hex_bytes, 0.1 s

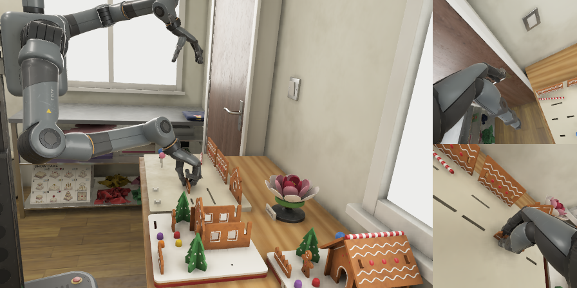R -66 478 1102, 0 100 0, 97 0 23, 2, tips 17 38 123, 24 56 124, 6 56 124, -13 40 64. L -115 84 1462, 0 100 0, -89 0 -47, 96, tips 17 13 122, 29 -106 123, 6 -107 125, -18 -107 121. Base. Camera 513, 2 29 96, 100 -8 0

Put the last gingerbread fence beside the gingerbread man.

8017FE7B0800800800FFF8008008008008008008008008008008007F4800800800800800800000800800800800800800800800800800800800800800800
